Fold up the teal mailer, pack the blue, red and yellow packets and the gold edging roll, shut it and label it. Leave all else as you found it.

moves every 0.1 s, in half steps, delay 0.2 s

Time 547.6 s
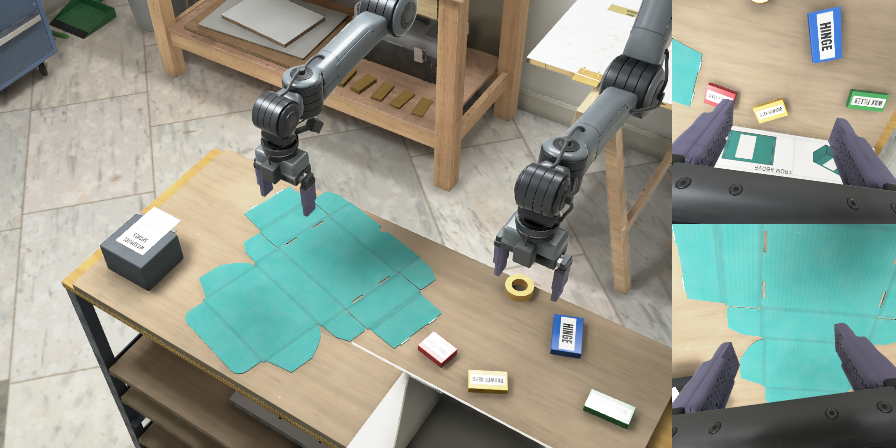C546 R463802555500600500582500443094e516742629 L569791490500600500582500443094e621746563

hold
B503497500
B510490499
B519481498
B529472497
B536465497
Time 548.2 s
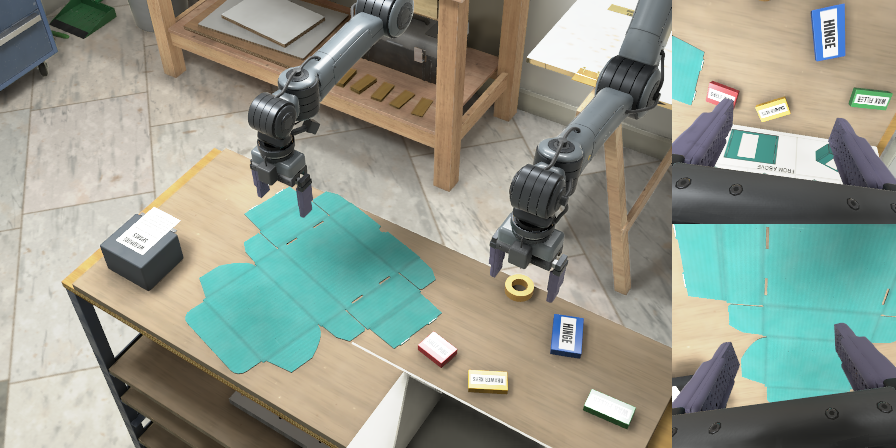C546 R459802555500600500582500443094e513742628 L565791489500600500582500443094e618746563

B541460497
B544457496
B544457496
B541460496
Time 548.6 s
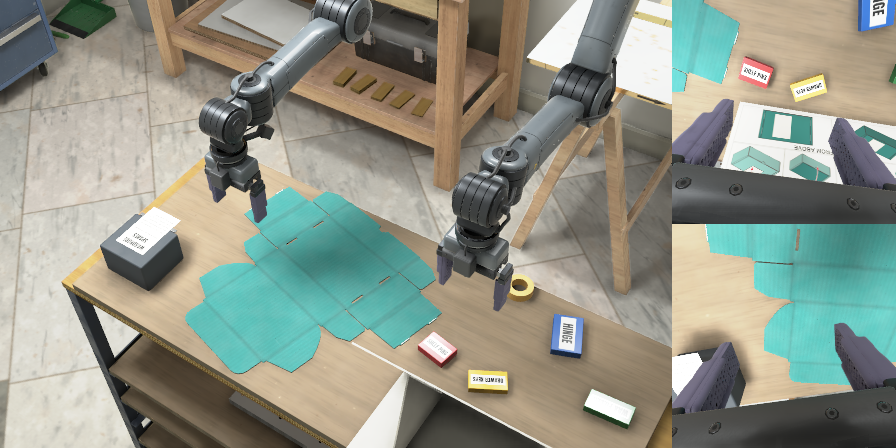C546 R436802552500600500581500442094e493742625 L541791485500600500582500442094e597746559

B537464497
B531470497
B523477498
B514487499
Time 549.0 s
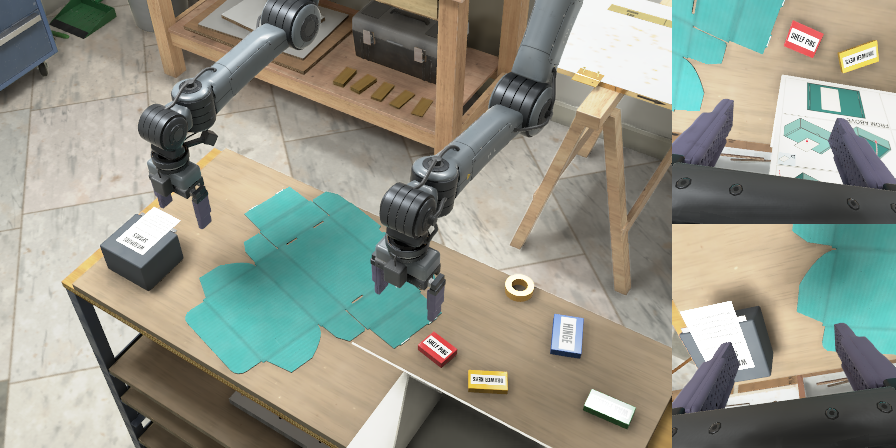C546 R410802549500600500581500441094e467742622 L515791481500600500581500441094e571746554

hold
hold
hold
hold
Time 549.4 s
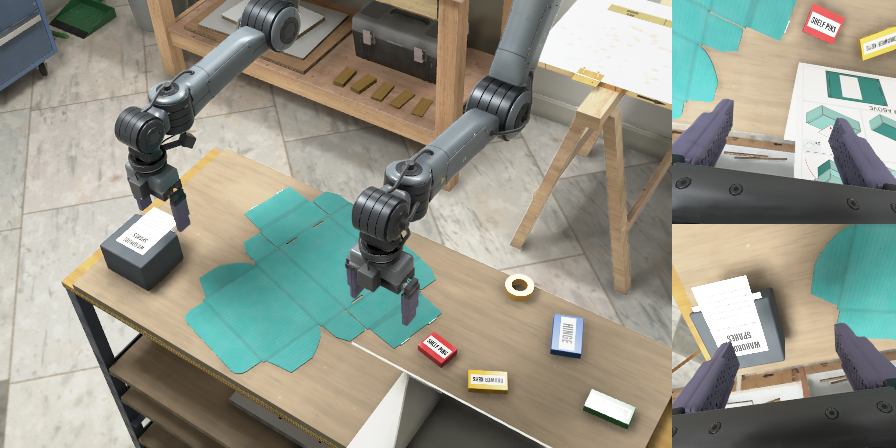C546 R403802548500600500581500441094e458742620 L507791480500600500581500441094e561746552

hold
hold
R517508515492500506460 L495516511490500507460
R536518531485500513460 L490534524482500512460
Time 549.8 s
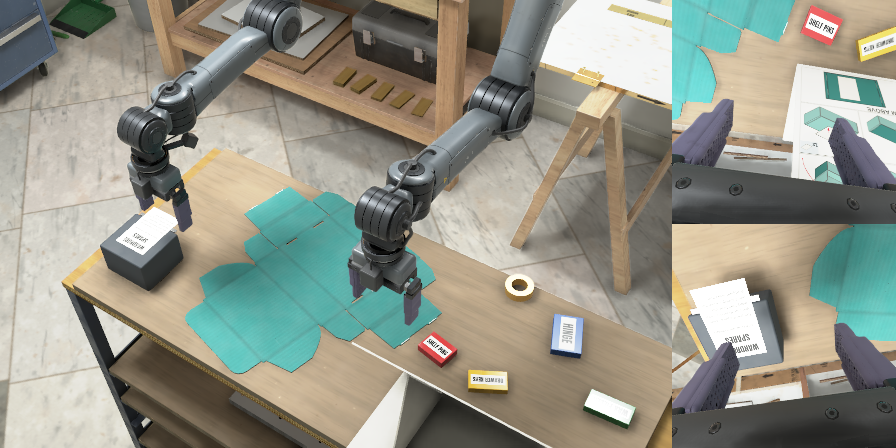C546 R403802548500600500581500441094e458742620 L508791480500600500581500441094e562746552

R558532553481500518460 L490550538476500514460
R564532555474500522500 L485550535471500517500
R569530559470498523460 L483550536470502520460
R569532562471498522460 L484550537472502519460
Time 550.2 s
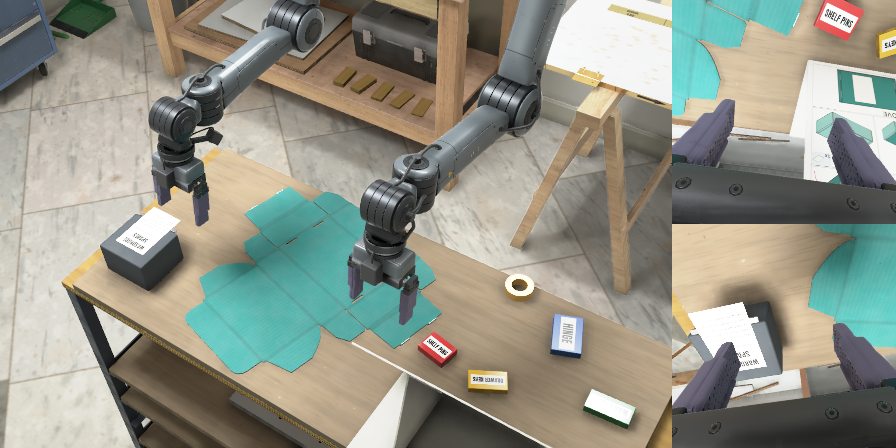C546 R412806556489599488581501441084e468751633 L505798485491598485581499441084e567751560

R567532559472500524460 L484550537472500519460
R564530555472500524460 L484548533470500520460
R558526550475498520460 L486546533474500518466
R545518537480498513500 L489538527477502513500
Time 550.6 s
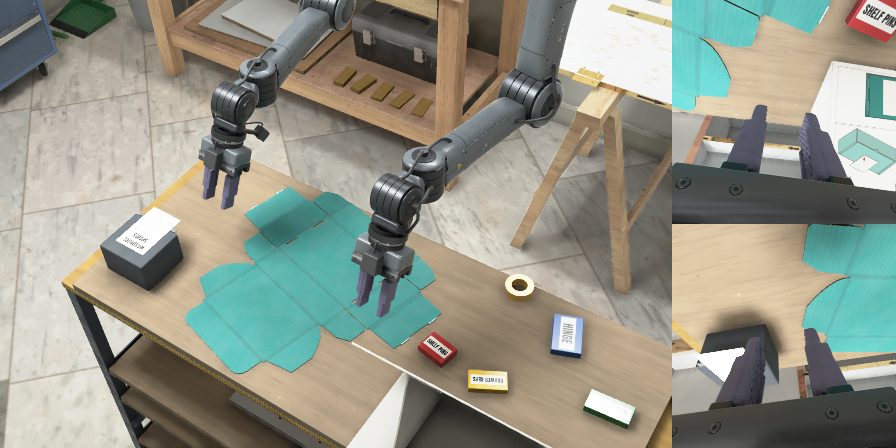C546 R427812569472590467581503441033e485759662 L502809493477591465581498441027e579757573

R522508519488500508500 L492520513486502507500
L497506502495500503500
hold
hold
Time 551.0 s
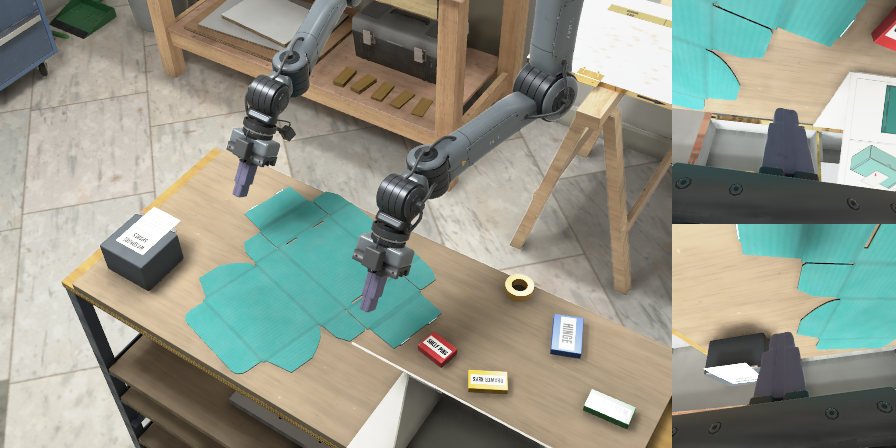C546 R435816576465583456581503441000e492757681 L500816498469583453580496441000e587758579

R500502500
hold
Le512498485
Le531494457
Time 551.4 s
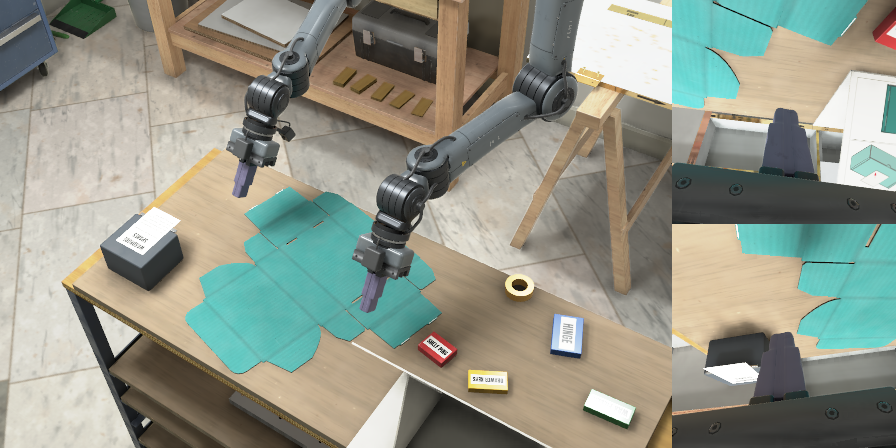C546 R435816576465583456581503441000e492757681 L500816498469583453581496441000e587758579

L500498500e542488437
Le540484431
Le535478430
Le530474431
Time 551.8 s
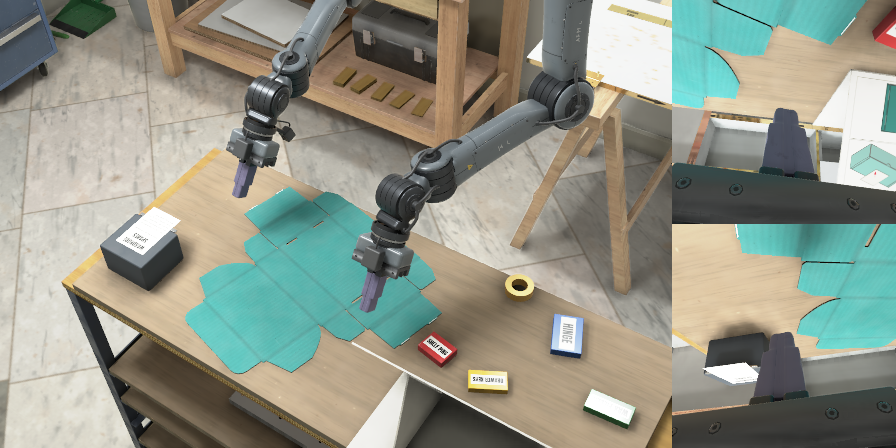C546 R435816575465583456581503441000e492757680 L500816498469583453581496441000e592757571

Le524472433
Le519470432
Le513466433
Le507462435
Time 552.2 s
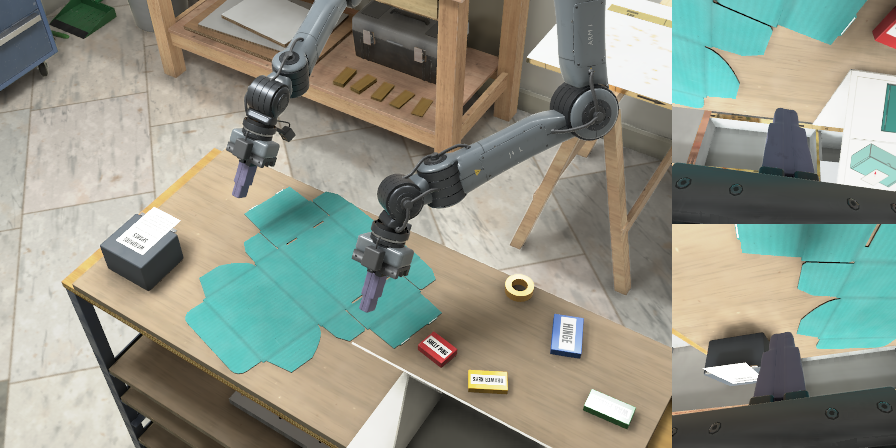C546 R435816576465583456581503441000e492756680 L500816498469583453581496441000e599751556

Le502460436
Le497460439
Le492458442
Le486454444
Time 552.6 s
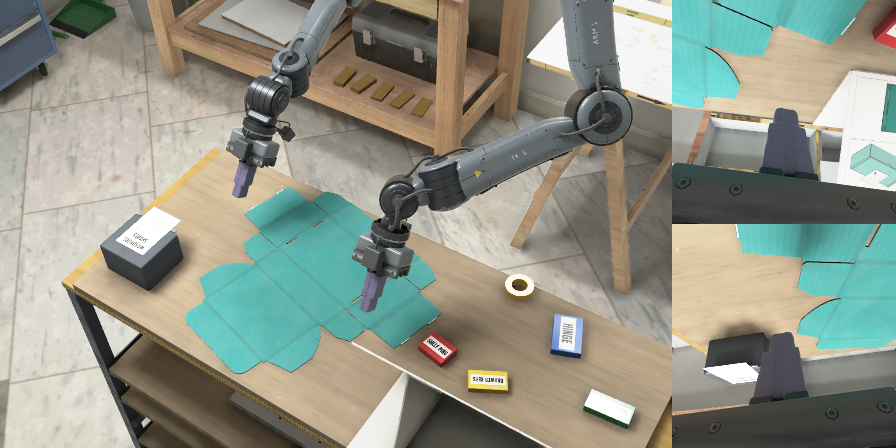C546 R435816576465583456581503441000e492756680 L500816498469583453581496441000e601743541

Le483454446
Le478454450
Le475452452
Le470450455
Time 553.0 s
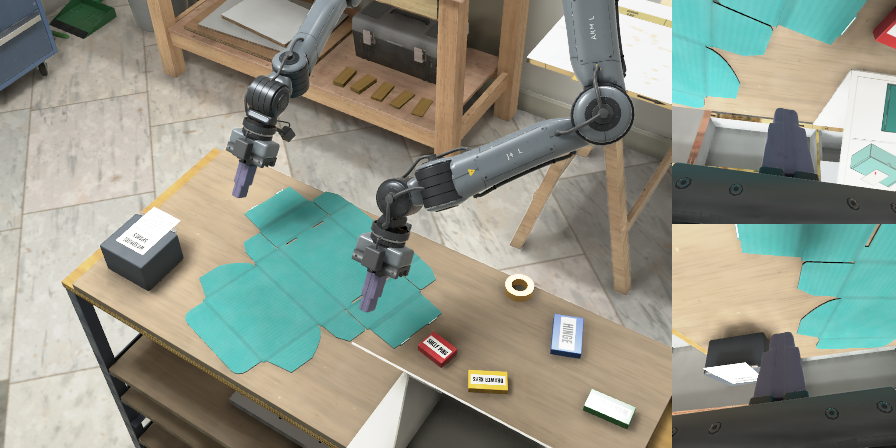C546 R435816576465583456581503441000e492757680 L500816498469582453581496441000e599733529

L500502500e473458468
Le484478484
hold
hold
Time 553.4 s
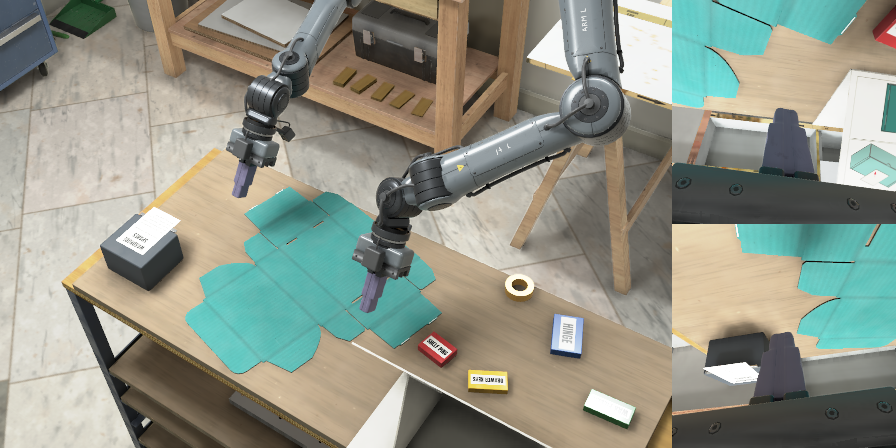C546 R435816576465583456581503441000e492757680 L500816498469582453581496441000e593723519

hold
hold
Re473498511
Re436492524
Re413486528
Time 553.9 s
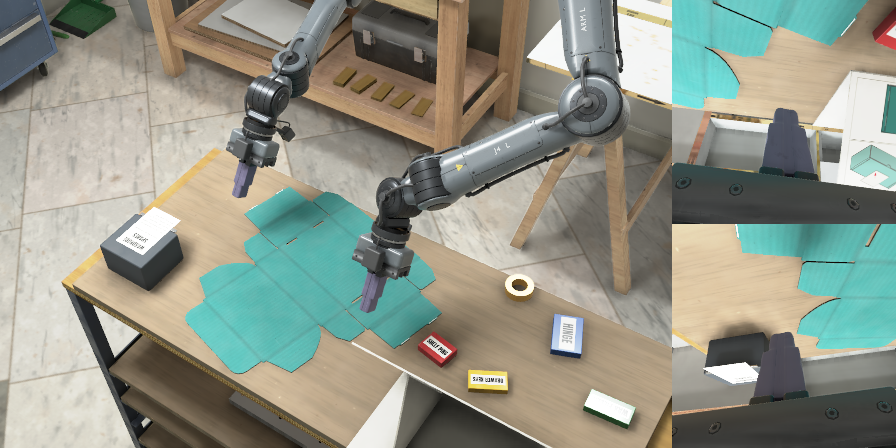C546 R435816576465583456581503441000e492757680 L500816498469583453581496441000e592722519

Re408482524
Re410480517 L502500499
Re413476511
Re413470504
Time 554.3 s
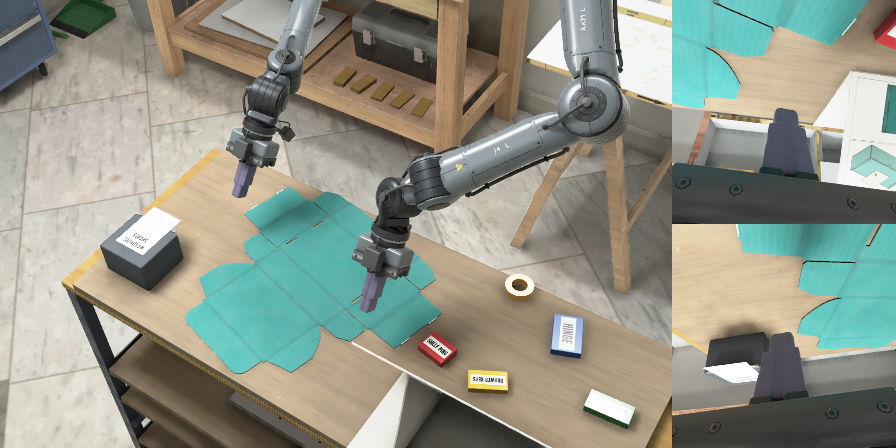C546 R435816576465583457580503441000e475754686 L500816498469583453581496441000e592722519

Re417468499
Re422466492
Re426466487
Re430464482
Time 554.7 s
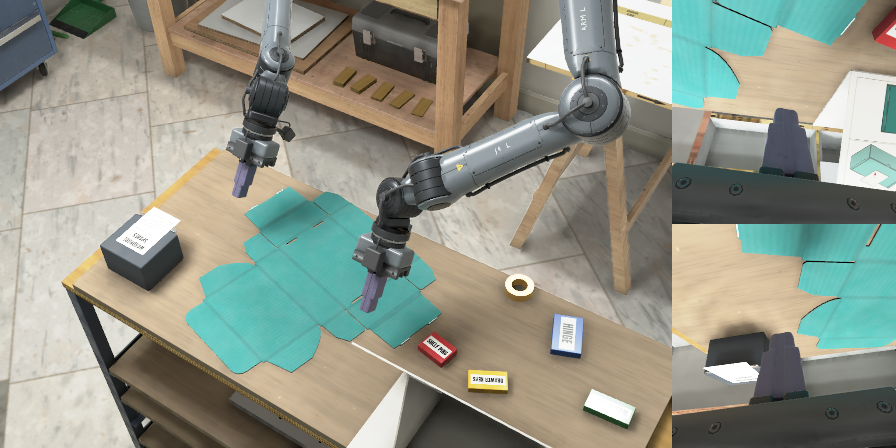C546 R434816575464583456580503441000e456748687 L500816498469583453581496441000e592722519

Re434464477
Re439462474
Re443462473
Re448462470
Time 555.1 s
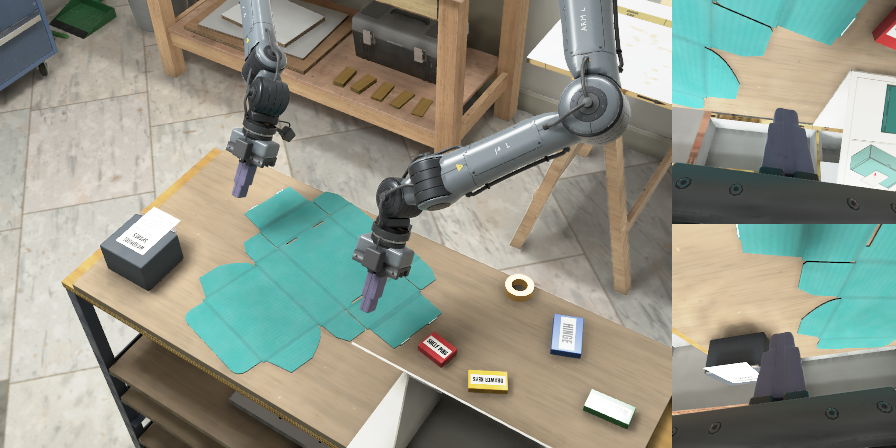C546 R435816576464583456580503441000e440740684 L500816498469583453581496441000e592722519

Re451462468
Re456464464
Re461464464
Re464464461
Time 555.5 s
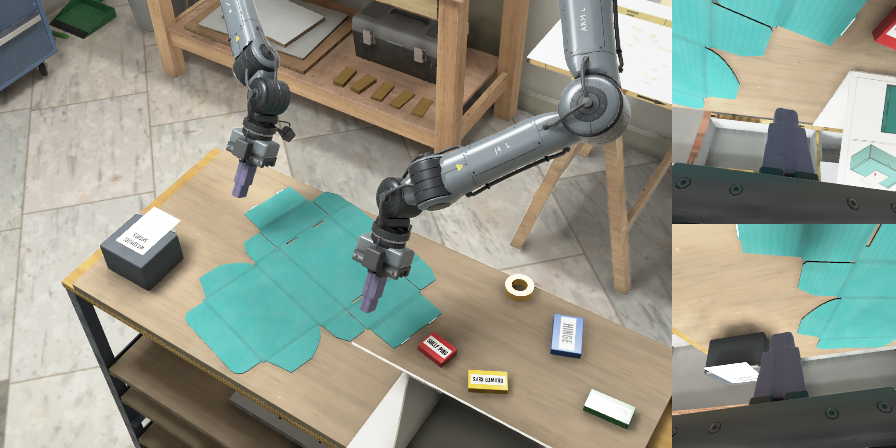C546 R435816575465583456581503441000e428731677 L500816498469583453581496441000e592722519

Re466462460
Re469462458
Re472464456
Re480470463
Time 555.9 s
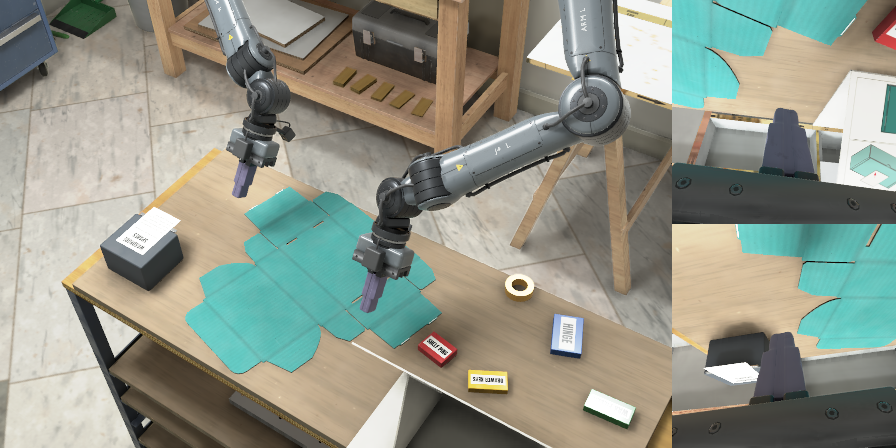C546 R435816576465583456581503441000e420723669 L500816498469583453581496441000e592722519

hold
hold
R501502502
hold
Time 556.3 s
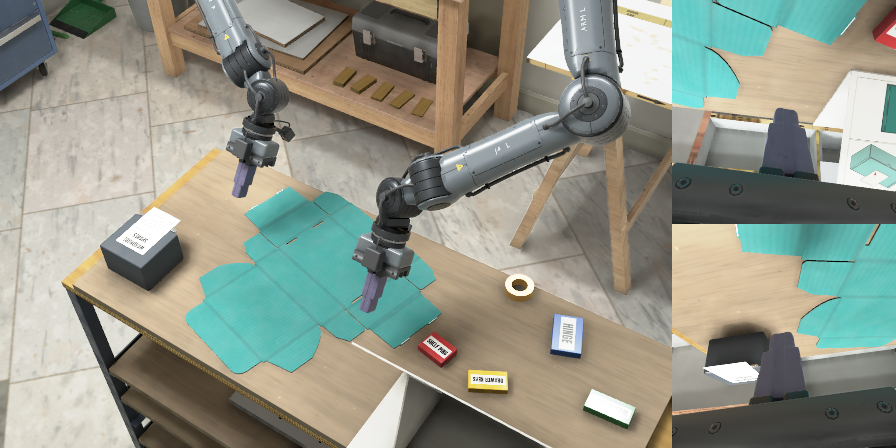C546 R435816575465583456581503441000e416717662 L500816498469583453581496441000e592722519

hold
R500506500e499506498 L500506500e500506500
R500520500e499520498 L500520500e500522500
R500536500e500536500 L500536500e500536500
R501548502e502546499 L500548500e498544501
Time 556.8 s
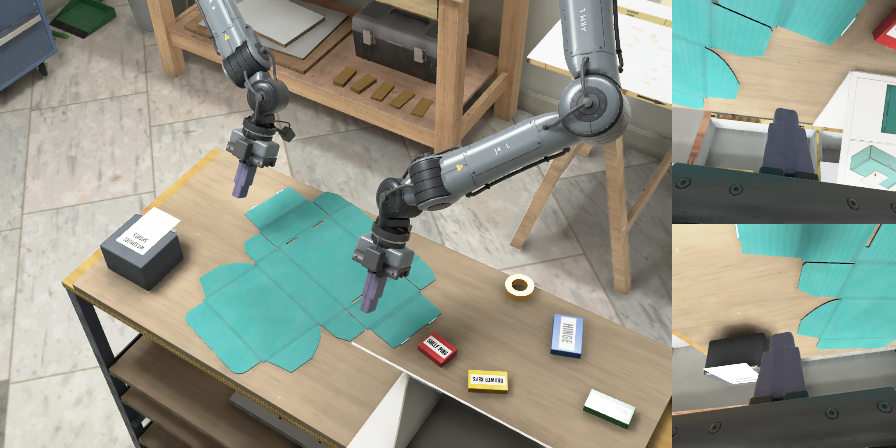C546 R435816575465583456581503441000e416717662 L500816498469583453581496441000e592723519

R500552500e503548498 L500552500e497546502
R500548500e502544499 L500546500e498544501
R500538500e500540500 L500538500e502540499
R500524500e497532502 L500524500e505534497
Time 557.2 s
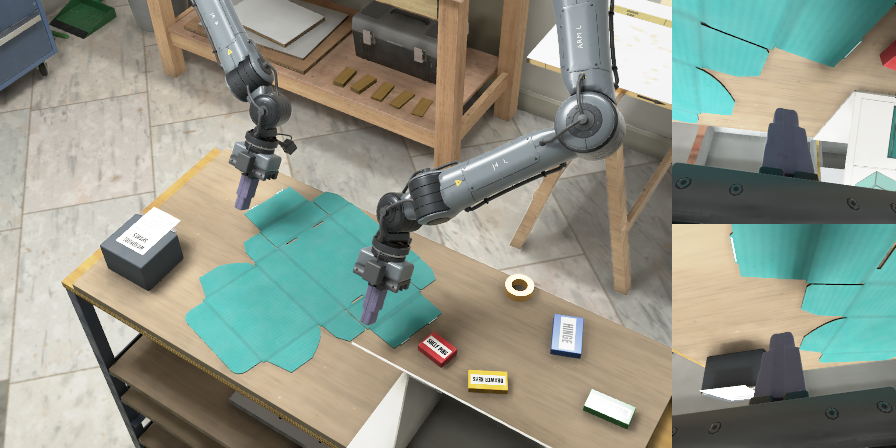C546 R435826576465583456581503441000e416727662 L500826498469583453581497441000e592732519

hold
hold
hold
hold
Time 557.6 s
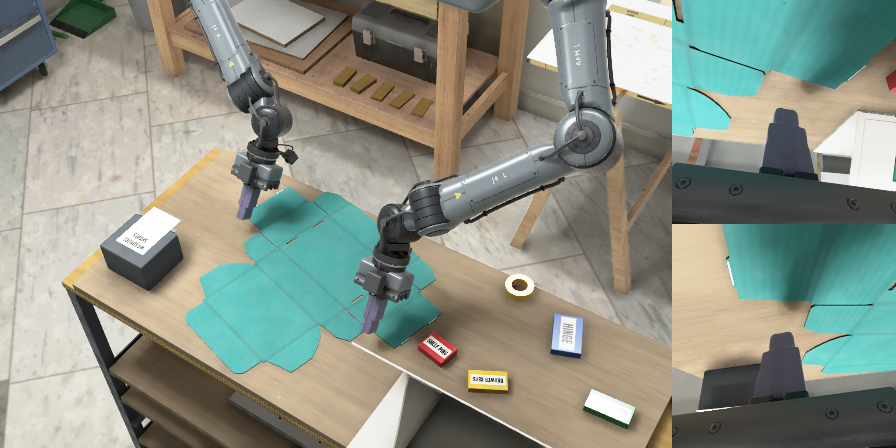C546 R435832576465583456581503441000e416733662 L500832498469583453581496441000e592739519

hold
R502508499507506493500 L501510502509506496500
R503516501512514485500 L501516502518514490500
R502518499513516479500 L502518499521518488500
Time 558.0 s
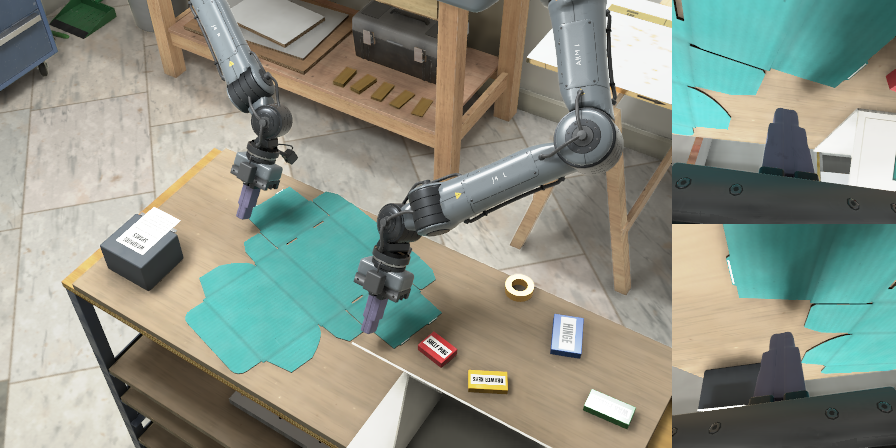C546 R435832576465583456581503441000e416733662 L500832498469583453581496441000e592738519

R501520502514516478500 L501520502523518487500
R499520503515518480500 L501522502523518487500
R503520501514518478500 L503520501523518487500
R504520502514516478500 L503520501523514487500
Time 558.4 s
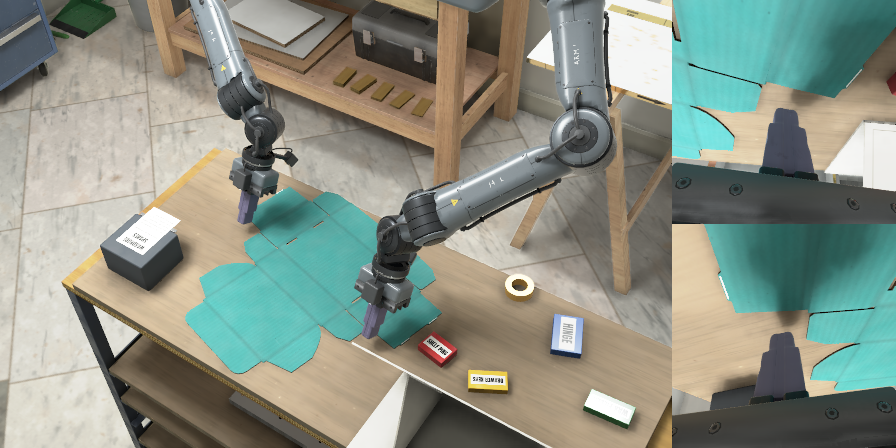C546 R435836576473591468574498432000e418737660 L500836498472591469573500431000e589738519

R502518503514512481500 L501520502521512488500
R501518502510506483500 L499518503517508489500
R500518500507500486500 L500516500513502491500
R500512500504498492500 L501514502508500494500
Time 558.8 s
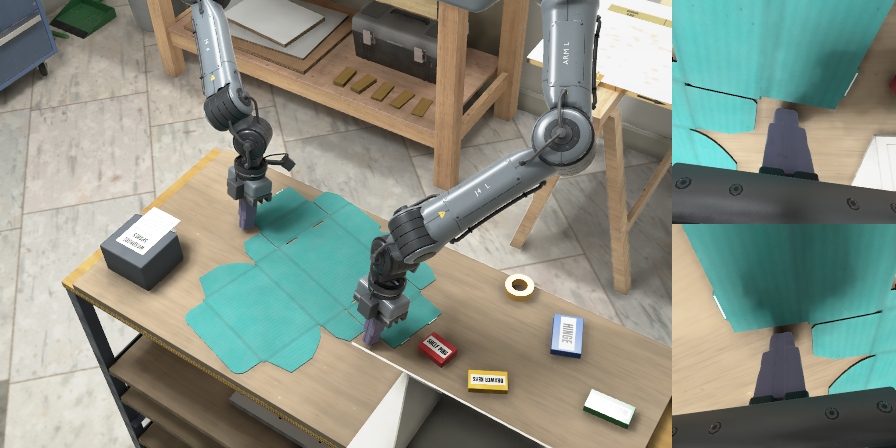C546 R435840576484597480565495424000e421741655 L500840498478597488565505424000e581738519

R500512500
R500512500500500500500
hold
hold
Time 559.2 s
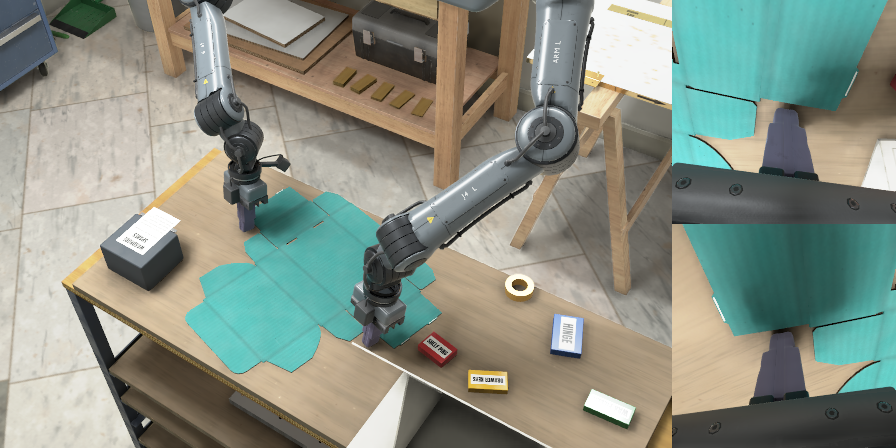C546 R436841576491598485564494424000e422741653 L500841498483598495564507424000e576737519

R506508505 L510508508
R516504513498498501500 L518506516
R530504526498486501500e494492519 L535504530500496500500e540500495
R538502535498474501500 L547504541500490500500e551500497
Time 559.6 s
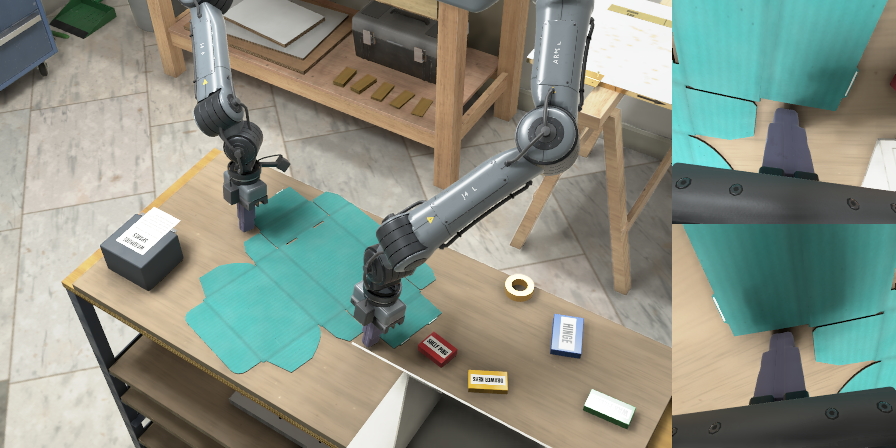C546 R436841576491598485564494423000e422741653 L500841498482598495564507424000e577737519

R541502540500468500500 L549504547500486500500e556504501
R541502540499470498500 L551504550502486499500
R538502542499480498500 L551504550502488499500
R533502541 L551504550500488500500
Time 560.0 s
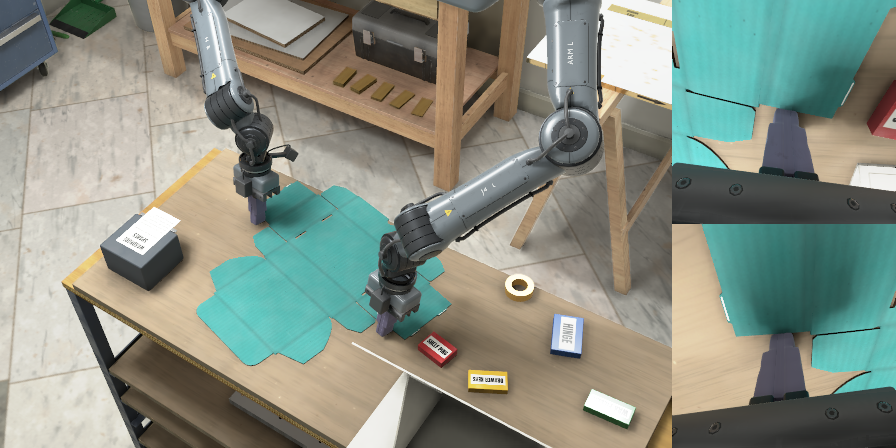C546 R442841582493598483575494434000e420739657 L508841505482598493569507428000e587738518

R519502524502500499500 L548504549500488500500
L546504551502486499500
R501502502 L545504549503486498500
L545504552503488498500e534498508
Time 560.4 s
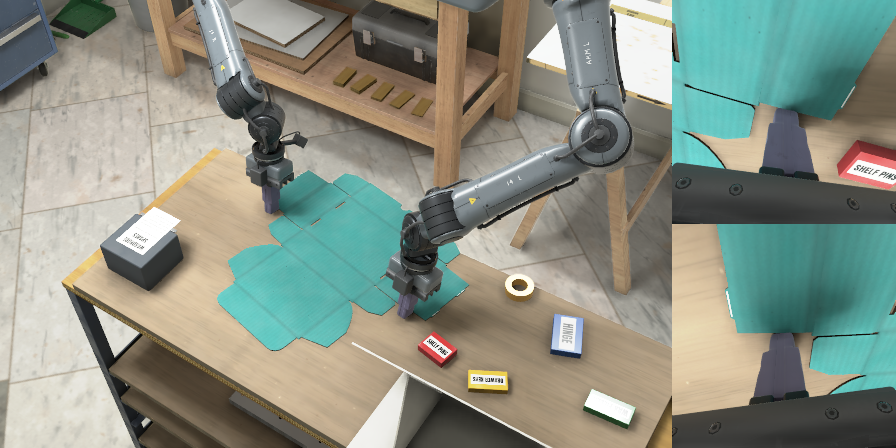C546 R449841589495598482581493441000e420739663 L519841516482598491575507434000e599739520

L541504550e531496506
R499500498 L532502544502498499500e525498505
R489492483495500496500 L518486526
R474482462492500491500 L502472511500500500500
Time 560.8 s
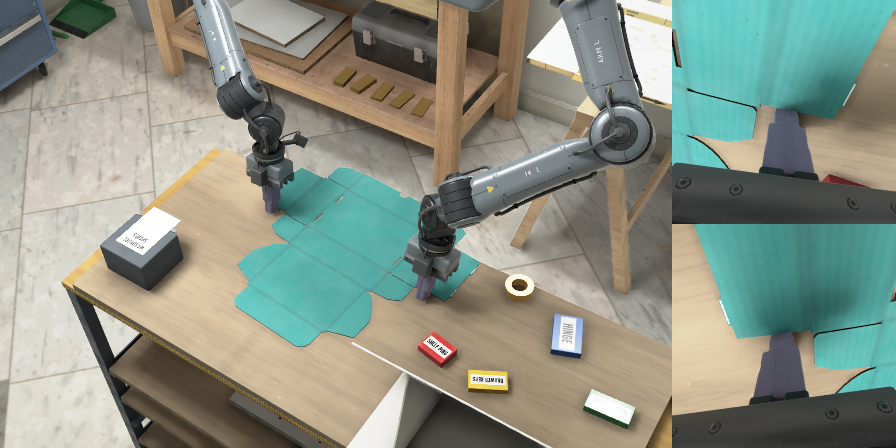C546 R449841589495598482581493441000e420739663 L528841526484598490580507441000e607739522

R457480437489500488500 L489472512496504505500
R450486420485500486500e494490473 L486484533493512507500
R448492417483500482500e496492466 L487494562489518512500
R447490411483502482500 L480498584485524517500
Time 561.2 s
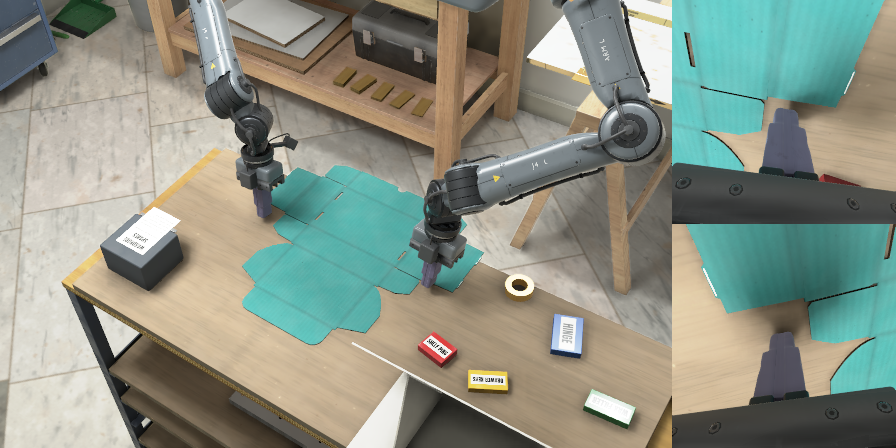C546 R443838581501597477580486442000e418737661 L530837531482598489580508440000e611738522

R453490409483502482500 L478500592484526518500
R465494410482500481500 L478500592484526518500e499516513
R485498406481502479500 L479498594484526518500e483518507
R505502405478502479500 L478498592484526518500e466524506
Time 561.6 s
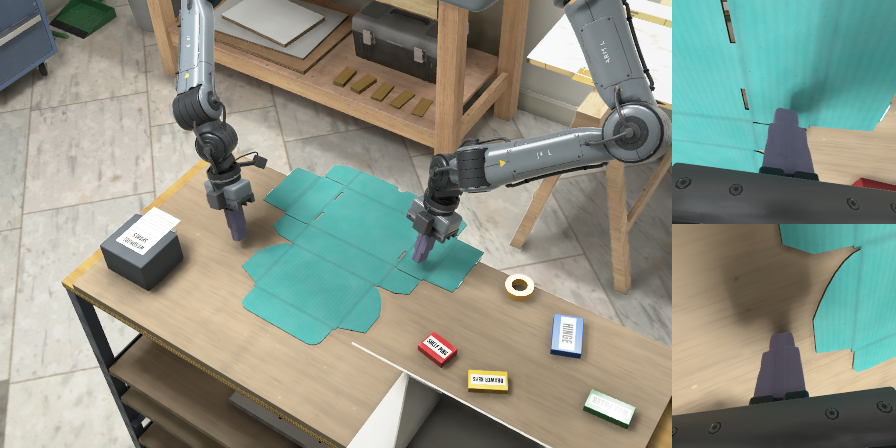C546 R433836562513593465576468444000e419737653 L526836548470594484567509427000e614740525

R517504418480502482500 L481498593484526518500
R515504437485502486500 L480498591482526520500
R508502466492502491500 L477498591482526520500e452558547
R502500489 L479498589484526518500e483566572
